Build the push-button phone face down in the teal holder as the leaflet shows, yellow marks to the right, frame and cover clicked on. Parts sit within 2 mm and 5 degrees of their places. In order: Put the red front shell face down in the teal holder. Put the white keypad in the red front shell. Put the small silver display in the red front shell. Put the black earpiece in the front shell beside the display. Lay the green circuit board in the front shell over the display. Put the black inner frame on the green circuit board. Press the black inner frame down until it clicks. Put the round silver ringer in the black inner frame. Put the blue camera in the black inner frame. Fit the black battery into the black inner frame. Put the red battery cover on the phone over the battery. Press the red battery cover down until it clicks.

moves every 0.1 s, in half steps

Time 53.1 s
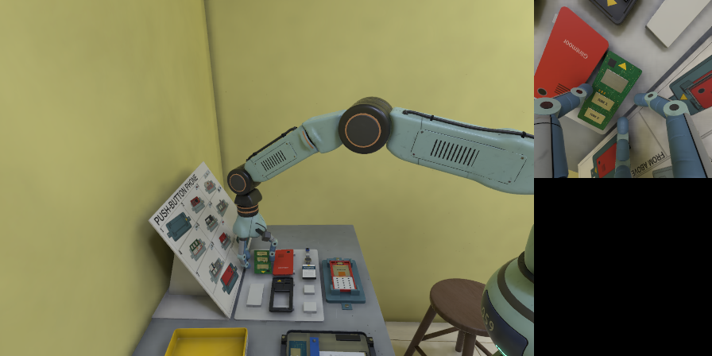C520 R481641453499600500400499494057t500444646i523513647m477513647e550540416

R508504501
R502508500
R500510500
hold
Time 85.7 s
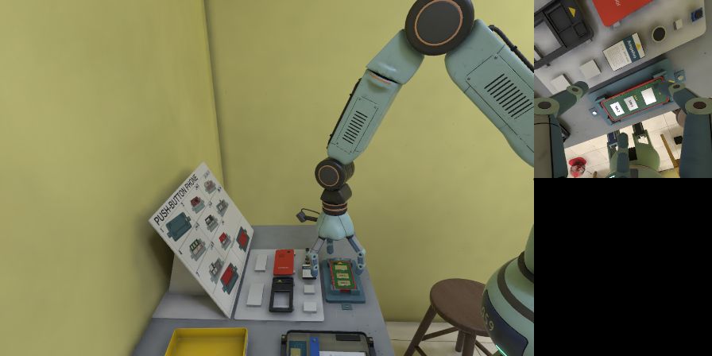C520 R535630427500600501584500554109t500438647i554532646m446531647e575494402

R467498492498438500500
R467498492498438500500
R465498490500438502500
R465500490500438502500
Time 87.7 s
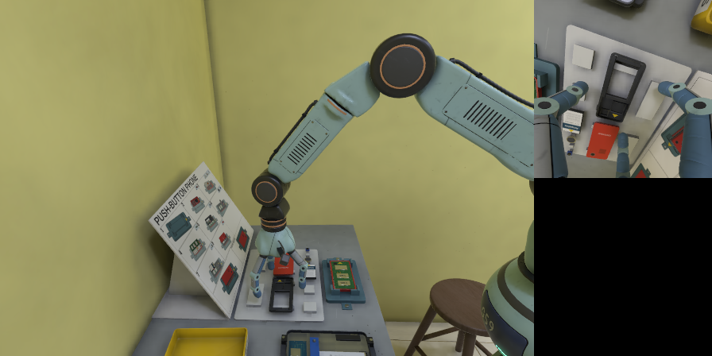C520 R498634417500600500403500525109t500438647i554532646m446531647e558511397

R479514496500462500500
R486514498500476500500
R492512497500488500500
R498508498
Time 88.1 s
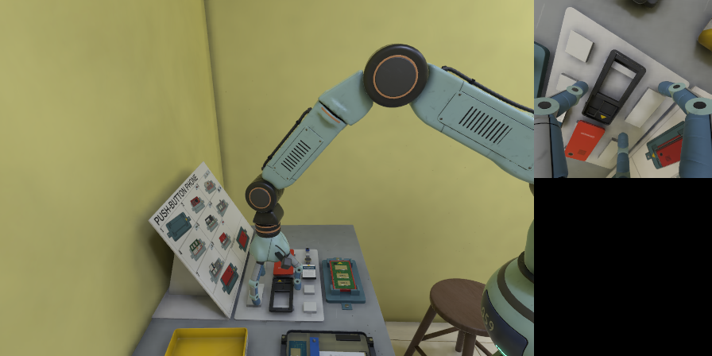C520 R495637417500600500400500509109t500438647i554532646m446531647e555514397

hold
R500500500
hold
Ri491495500m508495500
Ri476486501m523486501
Ri478487501
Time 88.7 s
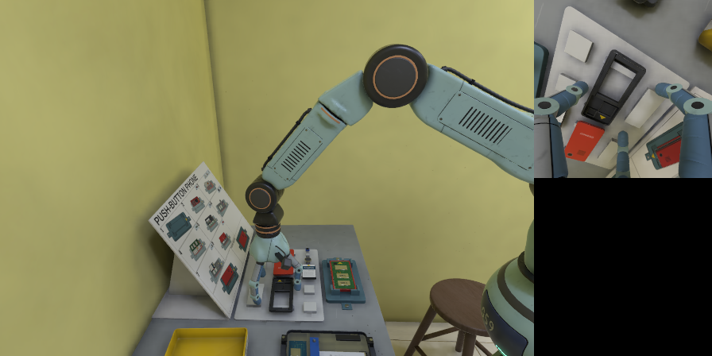C520 R495637417500600500400500509097t500438647i546527647m453527647e555515397

Ri480488500m520488500
Ri486491499m515492499
hold
hold
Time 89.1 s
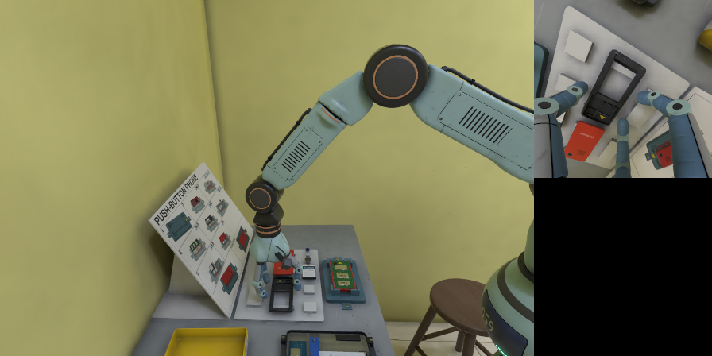C520 R495637417500600500400500509067t500437647i527515647m473515647e555515397

hold
Ri499500500
hold
hold
R500508500
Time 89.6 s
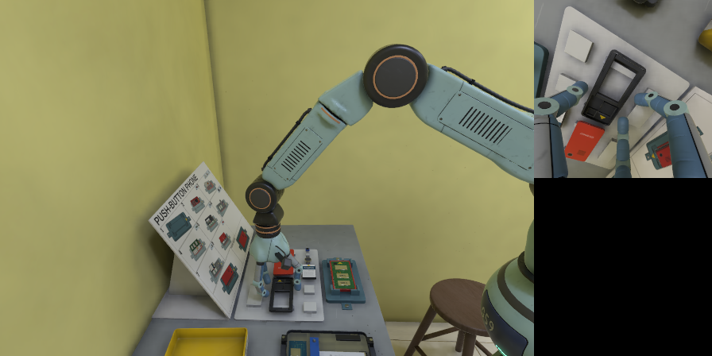C520 R495637417500600500400500509062t500437647i523513647m477513647e555515397

R500516500
R500518500
R500516500
R500510500
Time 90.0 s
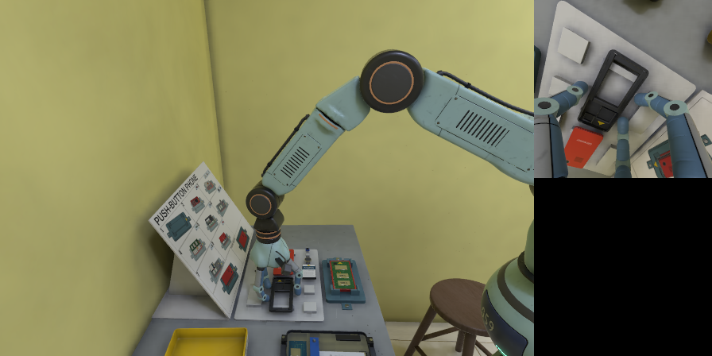C520 R495641417500600500400500509062t500437647i523513647m477513647e554517398

R500506500
R500504500
hold
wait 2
Rt500507501
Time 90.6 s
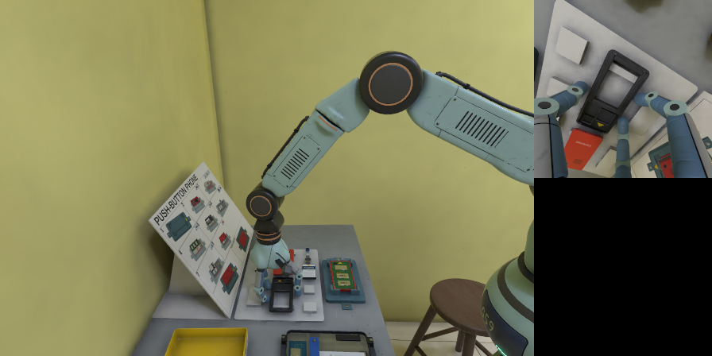C520 R495641417500600500400500509062t500437647i523513647m477513647e553517398

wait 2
Rt500503500
Rt500503500
Rm500499500
Ri499499500m499498500
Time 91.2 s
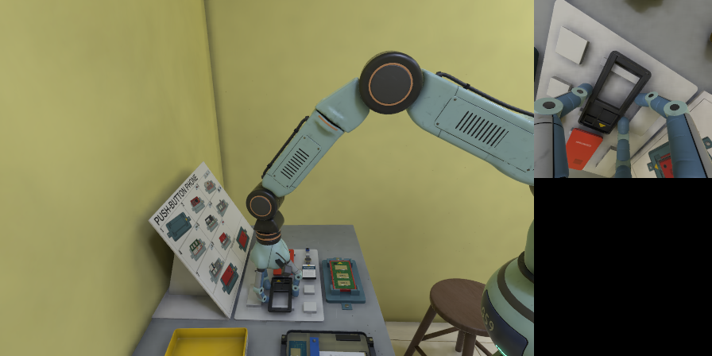C520 R495641417500600500400500509057t500444648i523514647m477514647e553517398

Rt500503499i499498499
Rm499497499
Ri499497499
Rt500505499m500498499
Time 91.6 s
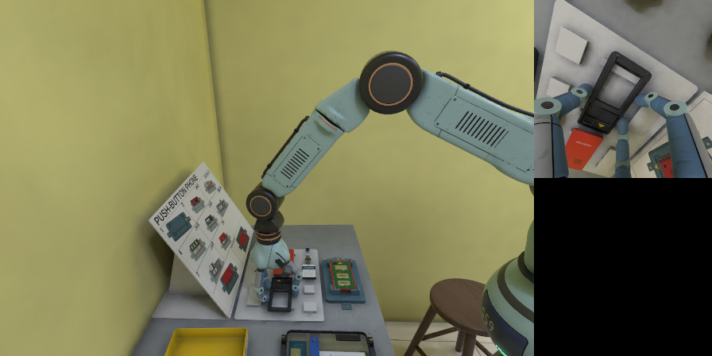C520 R495641417500600500400500509057t500444647i522513646m476513646e553517398

Rt500507500i500497500
R500498500
R500488500
R502478500
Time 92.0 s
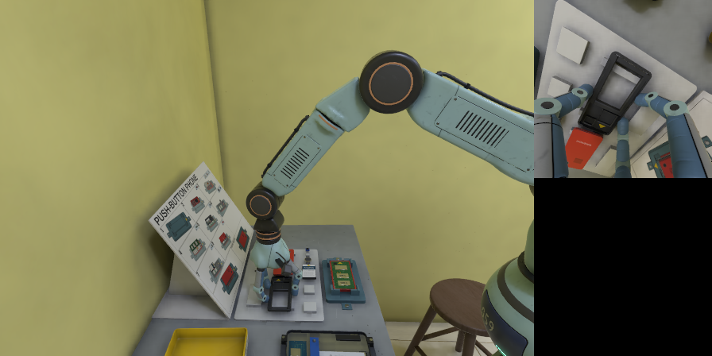C520 R495640417500600500400500509056t500445647i523514647m476514646e554517398

R517466506t500503500i500499500m501499501
R538460514500498500500t500505500
R565464525t500507500
R588474532i500497499m502497499
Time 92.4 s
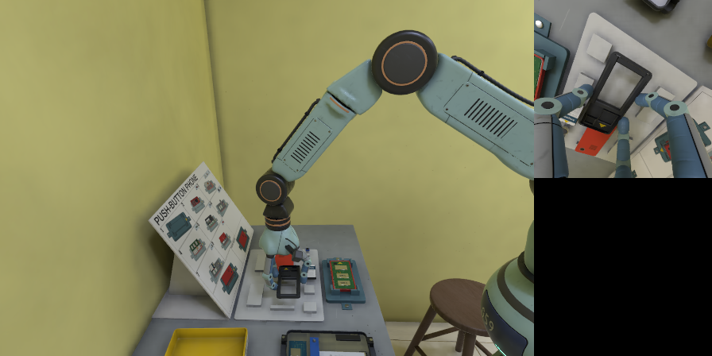C520 R503633420499600500400499508057t500446647i523515647m477515647e560508399

R596486533t500508500i500496499m501496499
R597494535i499496499
R595502536
R590510532502500500500
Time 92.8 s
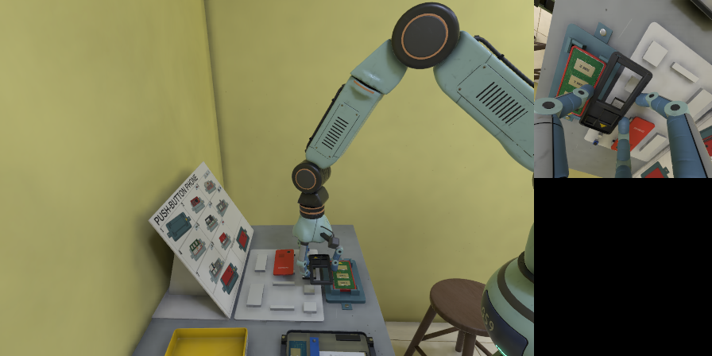C520 R524631427499600500400499508056t500447647i523515647m477515647e570499402

R573518524
R552524518
R527522511
R508518503
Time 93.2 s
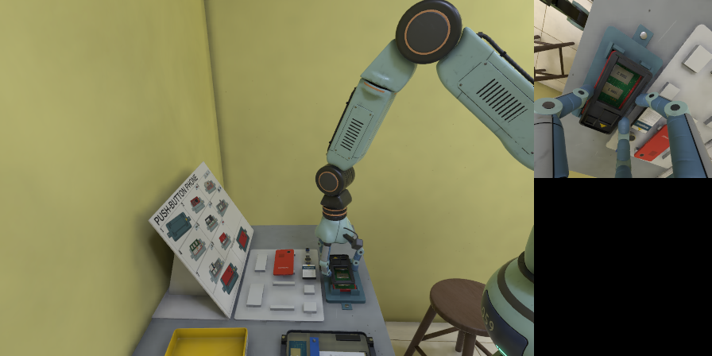C520 R536636431499600501400499508056t500447647i523515647m477515647e572498405

R502510500
R500504500
hold
hold
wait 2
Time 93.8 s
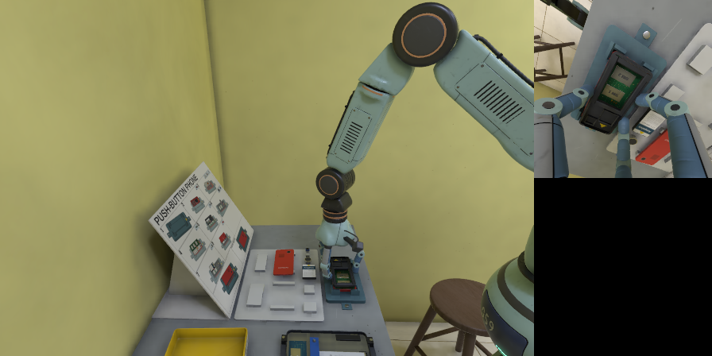C520 R536637431499600501400499508056t500447647i523515647m477515647e571499406

hold
R502502502
R504504502500502502500
R502504502
hold
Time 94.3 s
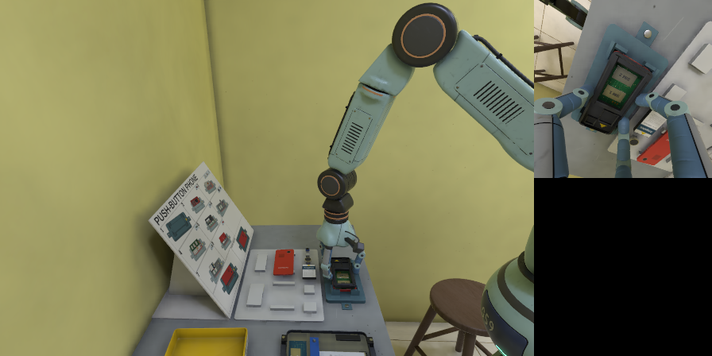C520 R537638432498600501400498509056t500447647i523515647m477515647e572499406

hold
hold
hold
R500500498
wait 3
Rt500504500i499498500m500498500
R500502500t500501500i499500500m501500500
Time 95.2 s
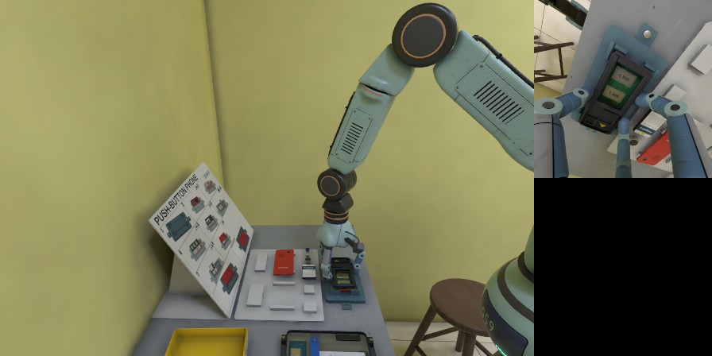C520 R537638431498600501400498509056t500447647i523515647m477515647e571499406

Rt500498500i502501500m498501500
R500496500t500496500i504502500m496502500
R500488500t500489500i516508499m485507499
R504480500t500477499i531516499m468517499
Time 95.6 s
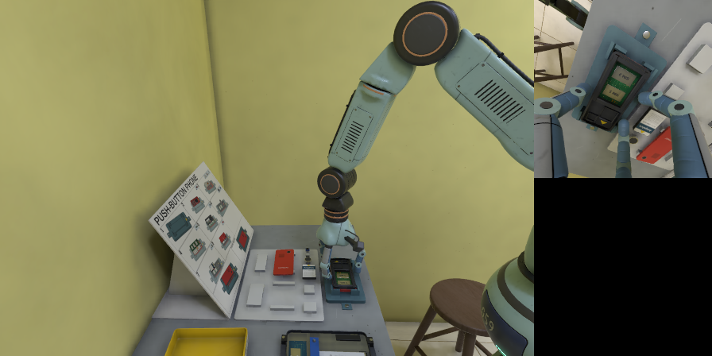C520 R537636431498600501400498509073t500439647i531519647m470519647e572498406

R522480498t500483499m472515499
R540486497t500494500i519510500
R548492497498500498500t500505500
R548498495t500509500i502501500m497501500
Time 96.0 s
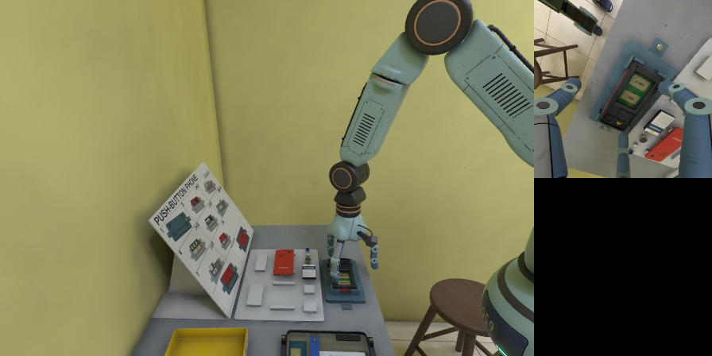C520 R545634430499600501400499509115t500429647i555532647m446532647e577494405

R536502498t500509500m499500500
R522504499500498498500
R510502499
hold
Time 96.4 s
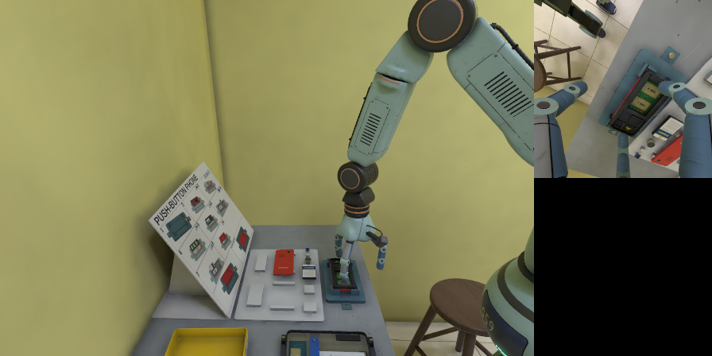C520 R550634430500600500400500508111t500437647i555532647m445532647e578493405

hold
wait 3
R500504500
R500506500
R500508500
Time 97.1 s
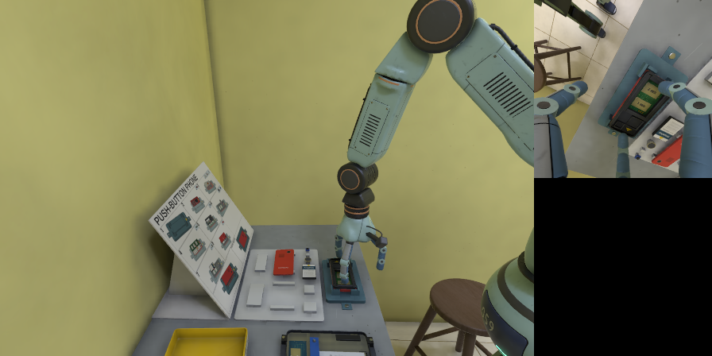C520 R549635430500600500400500508111t500437647i555532647m445532647e578494406

R500508500
R500510500
R500512500
R500516500
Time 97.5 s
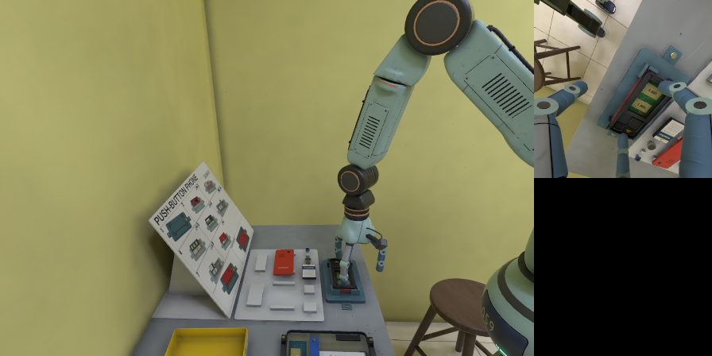C520 R549636430499600501400499508111t500437647i555531646m445532646e577494406

R500520498
R502524498
R502528500
R502530500
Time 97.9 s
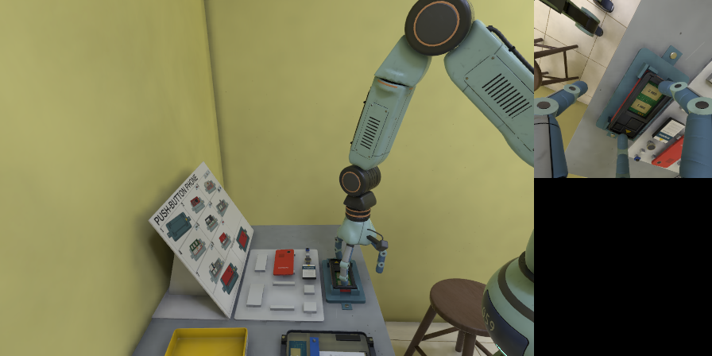C520 R549637430497600501400497508111t500437647i555531645m445531645e577495407

R502532500i500501502m501501502
hold
Ri500502503
hold
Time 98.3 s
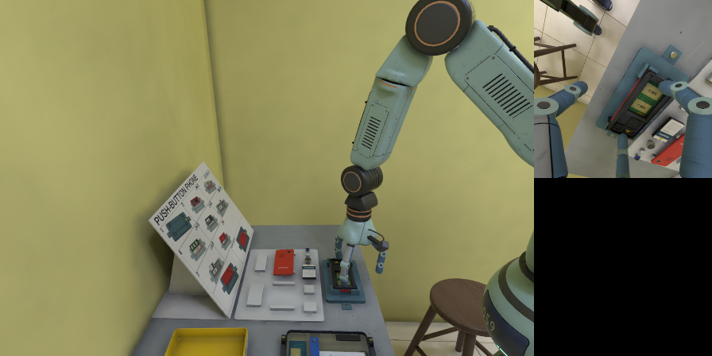C520 R549637430496600501400495508111t500437647i555531645m445531645e577495407

Rm501501503
R502530498i499502503
R502522498i499503503
R502512500m501502502
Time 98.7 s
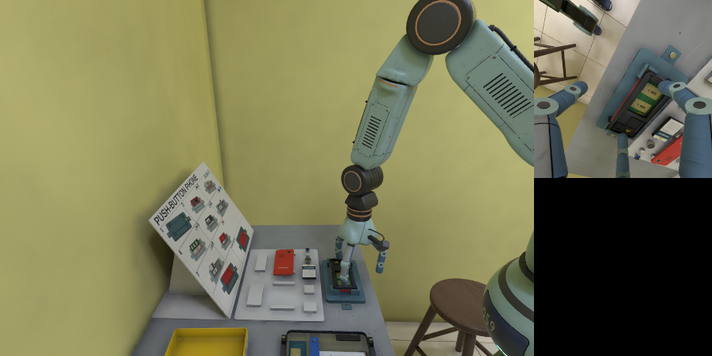C520 R549636430495600501400495508110t500437647i555531646m445531647e577494406

R500504500
R500496500
R500492500i501502500
R500490500i501500499m500499499
